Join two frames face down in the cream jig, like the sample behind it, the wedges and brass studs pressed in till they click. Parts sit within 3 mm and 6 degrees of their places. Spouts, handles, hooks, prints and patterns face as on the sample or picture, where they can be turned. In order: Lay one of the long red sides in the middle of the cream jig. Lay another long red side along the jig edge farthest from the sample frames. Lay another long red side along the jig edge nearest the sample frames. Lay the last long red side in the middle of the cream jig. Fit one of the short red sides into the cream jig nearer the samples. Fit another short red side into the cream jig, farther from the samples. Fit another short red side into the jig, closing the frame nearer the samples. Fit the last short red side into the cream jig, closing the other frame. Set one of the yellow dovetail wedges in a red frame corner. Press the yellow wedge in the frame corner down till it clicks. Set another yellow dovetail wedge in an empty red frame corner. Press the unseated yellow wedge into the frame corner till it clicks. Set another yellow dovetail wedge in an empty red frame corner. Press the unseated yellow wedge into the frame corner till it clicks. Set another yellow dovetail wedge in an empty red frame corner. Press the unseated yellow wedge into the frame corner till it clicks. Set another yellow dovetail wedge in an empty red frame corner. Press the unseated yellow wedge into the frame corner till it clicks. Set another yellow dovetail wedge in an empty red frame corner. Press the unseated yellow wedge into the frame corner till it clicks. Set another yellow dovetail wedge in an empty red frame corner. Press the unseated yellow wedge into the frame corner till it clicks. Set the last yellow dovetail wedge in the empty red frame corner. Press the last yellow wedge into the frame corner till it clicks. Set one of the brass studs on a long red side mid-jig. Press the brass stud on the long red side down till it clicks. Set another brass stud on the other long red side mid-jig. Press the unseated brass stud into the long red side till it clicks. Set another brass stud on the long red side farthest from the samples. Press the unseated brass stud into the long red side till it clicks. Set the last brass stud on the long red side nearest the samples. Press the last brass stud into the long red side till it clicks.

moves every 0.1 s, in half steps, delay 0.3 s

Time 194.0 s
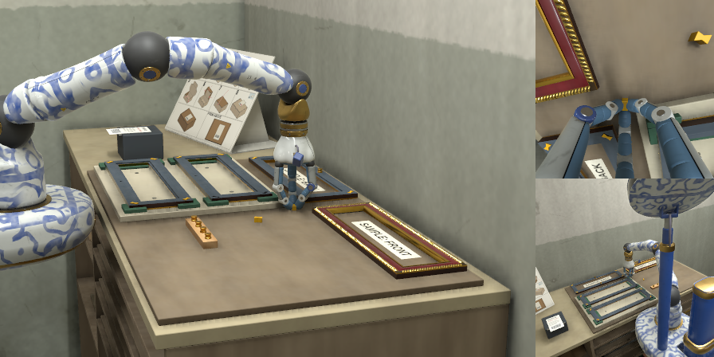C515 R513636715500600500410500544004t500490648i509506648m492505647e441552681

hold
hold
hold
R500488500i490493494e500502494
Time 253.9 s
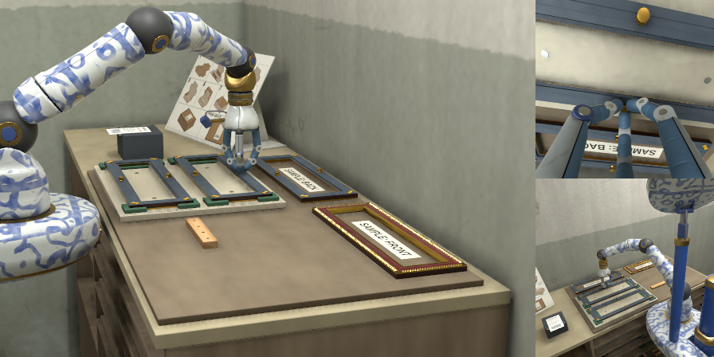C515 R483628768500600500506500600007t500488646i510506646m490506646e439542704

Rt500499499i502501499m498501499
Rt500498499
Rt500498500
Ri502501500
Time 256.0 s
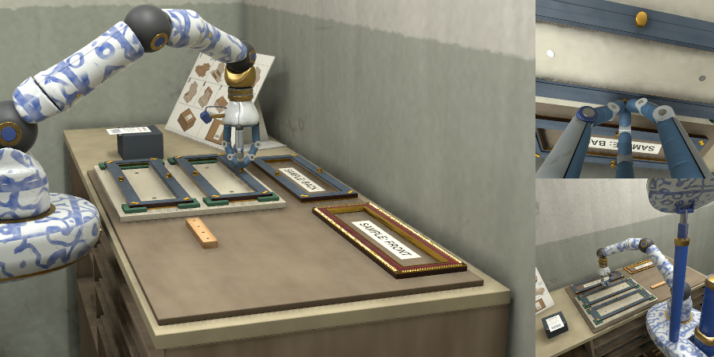C515 R483626768500600500506500600001t500493647i509505647m493505647e438541704

R500536500t500509496i490494494m510493494
Rt500513493i485492490m515490490
Ri485491490
hold
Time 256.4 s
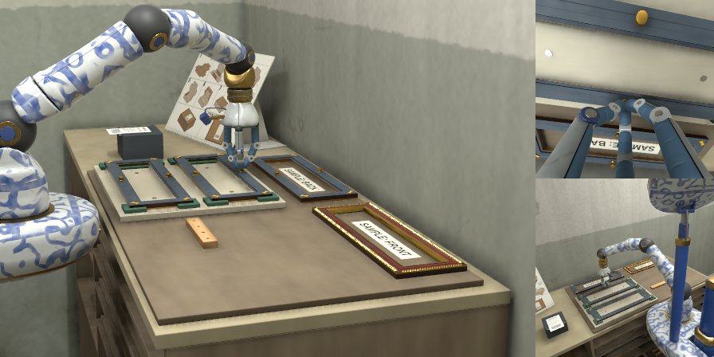C515 R483626768501600500506500600000t500493647i508505647m494505647e438541704

R500530500t500511494i486492491m515490491
R500514500t500497499i498499497m502497497
R500492500t500472503i521512502m478511502
R499466502t500457502i537521501m462521501
R493436502t500463501i536520501m463521501
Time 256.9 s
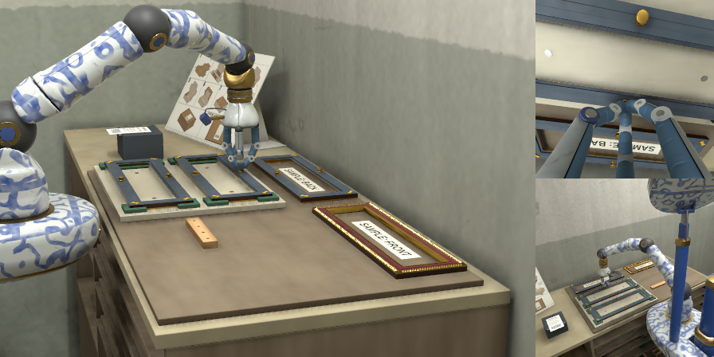C515 R483627768500600500506500600000t500494646i507504646m494505646e438541704

R477414512t500477497m477513498
R459402523
R435422537t500496499i503502499e468468510
R419452547
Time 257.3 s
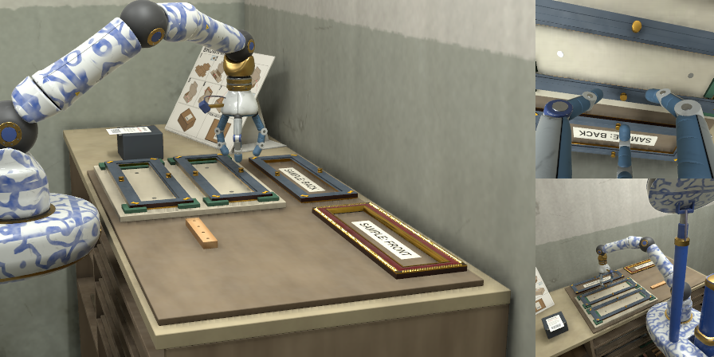C515 R481615770500600500506500600082t500451648i543524647m458524648e435536704

R418478548
R427492541
R451500527
R474500515
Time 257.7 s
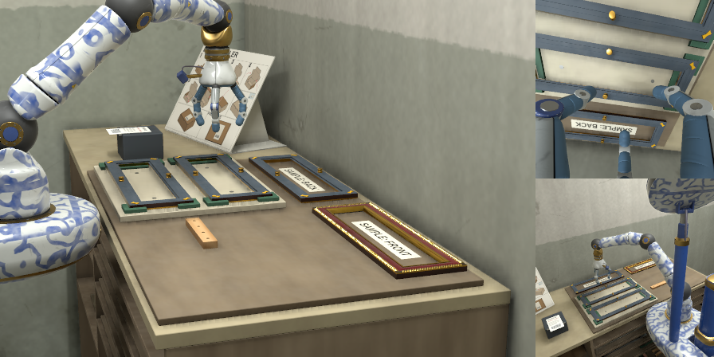C515 R465602779500600500506500600089t500447647i546526647m454526646e428530707

R489500507
hold
hold
R501502498
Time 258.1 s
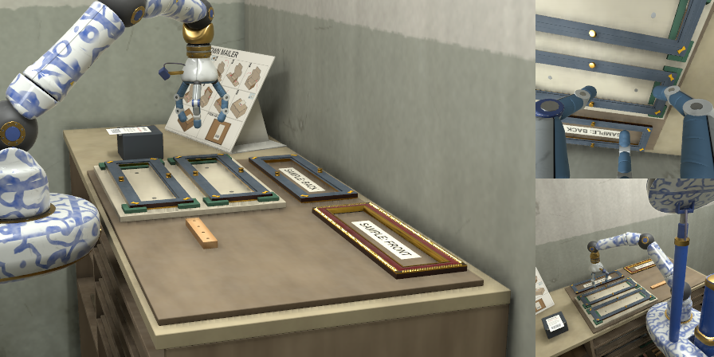C515 R458602783500600500506500600089t500447647i546526647m454526646e425529710

hold
hold
hold
hold
hold
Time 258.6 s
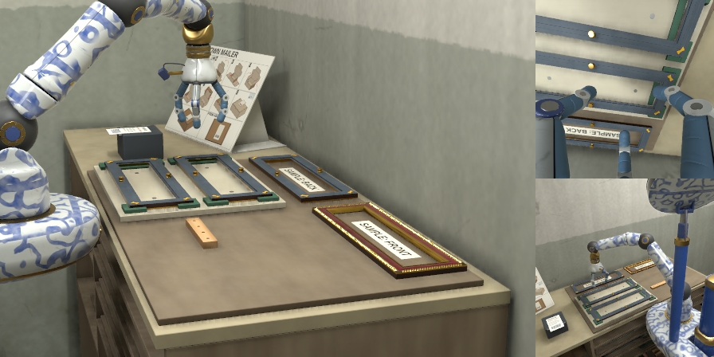C515 R458602783500600500506500600089t500447647i546526647m454526646e425529709

hold
hold
hold
hold
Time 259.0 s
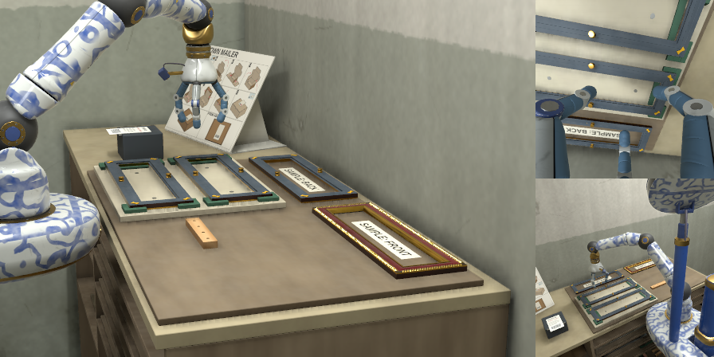C515 R458602783500600500506500600089t500447647i546526647m454526646e425529709

hold
hold
hold
hold
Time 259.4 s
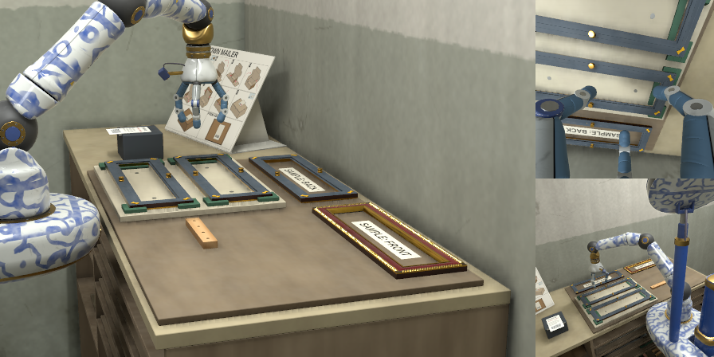C515 R458602783500600500506500600089t500447647i546526647m454526646e425529709

done
